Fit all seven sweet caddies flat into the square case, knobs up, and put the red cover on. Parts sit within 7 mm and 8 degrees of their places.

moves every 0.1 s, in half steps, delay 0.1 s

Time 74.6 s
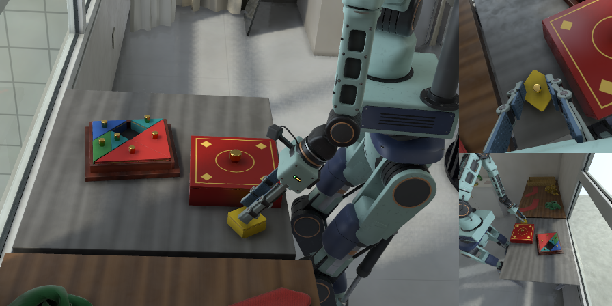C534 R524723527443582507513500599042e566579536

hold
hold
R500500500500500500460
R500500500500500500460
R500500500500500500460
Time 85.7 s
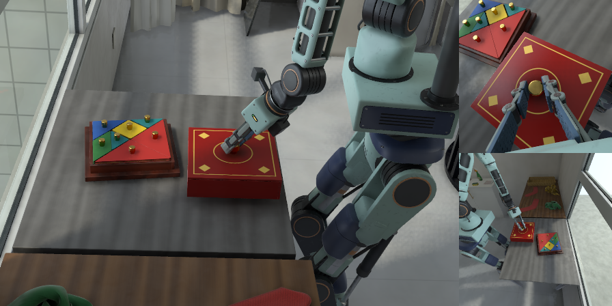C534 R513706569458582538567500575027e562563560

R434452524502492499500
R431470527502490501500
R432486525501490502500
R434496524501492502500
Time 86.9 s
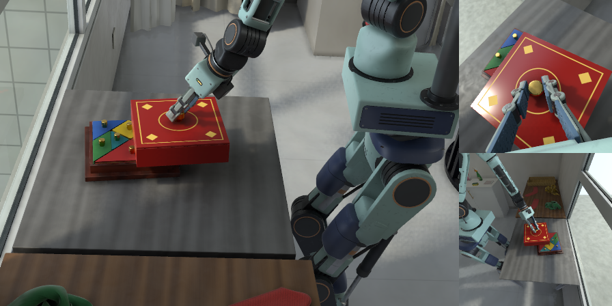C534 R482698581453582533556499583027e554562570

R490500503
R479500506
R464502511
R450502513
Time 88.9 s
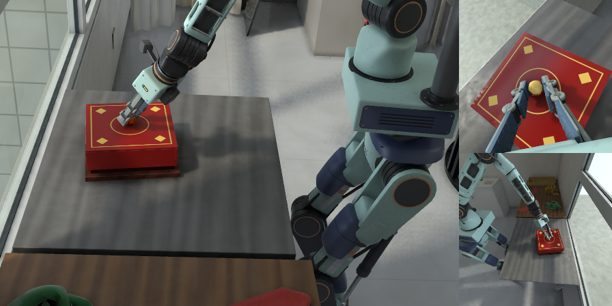C534 R453709589453581534556499583027e534578571

R502518499e496514480
R502512499e497512482
R499504498e498506492
Re498504499
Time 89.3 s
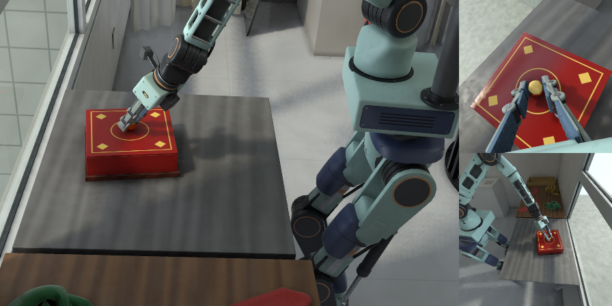C534 R453712589452581533556499583027e533580568

hold
hold
R502500499
R502500499500500500519
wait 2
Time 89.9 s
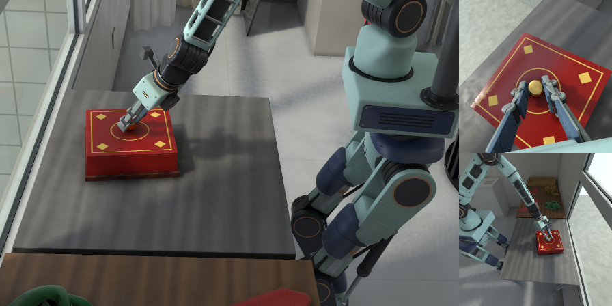C534 R453712589452581533556499583031e533580568

hold
R500498500500500500512
R501488498
R507474496
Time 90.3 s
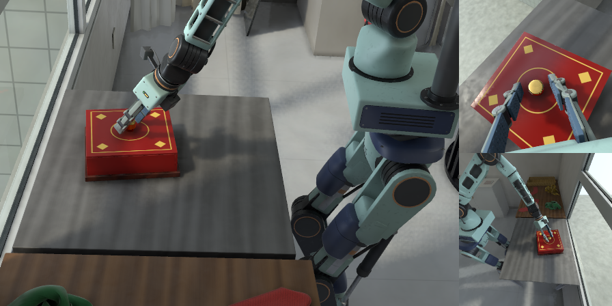C534 R453711589452581533556499583057e533580568

R514450492
R521428485
R524410482
R524404484
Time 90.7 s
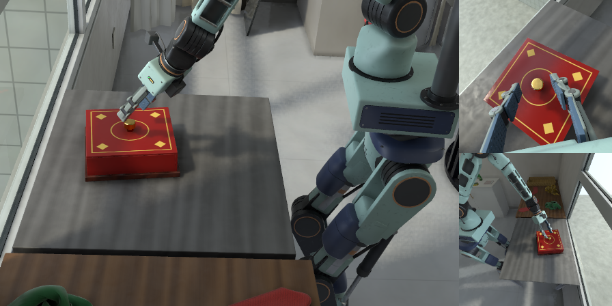C534 R456699586452581533556500583058e539572572

R521418487
R517438488501500498500
R510460493
R505478496
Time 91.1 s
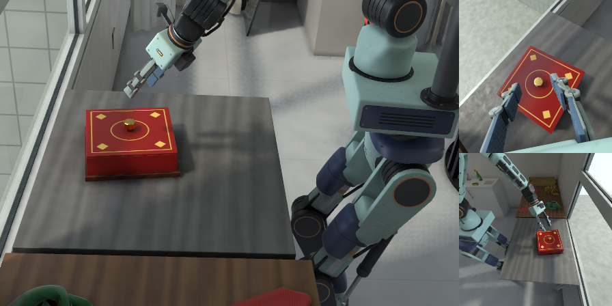C534 R461682583452581533556499583058e550561579

hold
hold
hold
R500500500
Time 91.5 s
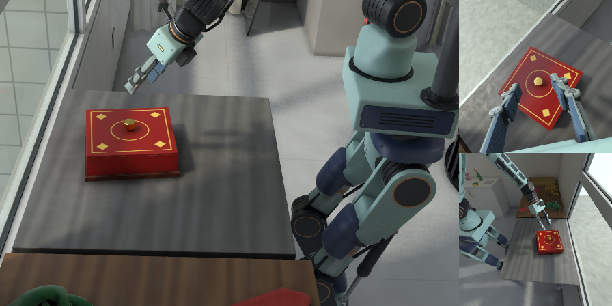C534 R461681583452581533556499583058e552560580

hold
hold
hold
hold
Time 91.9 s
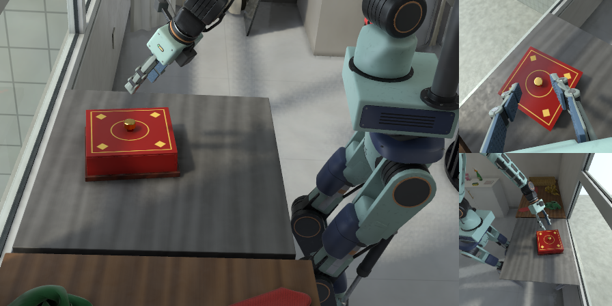C534 R461680583452581534556499583058e552560580

hold
hold
hold
hold
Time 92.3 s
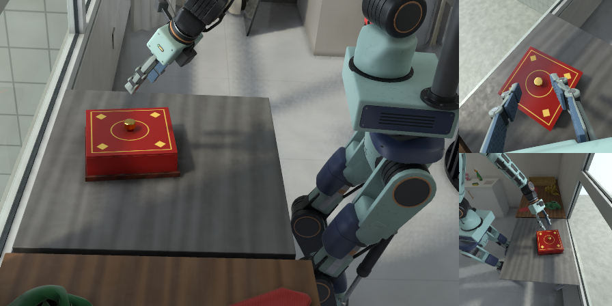C534 R461680583452581534556499583058e552560580

done
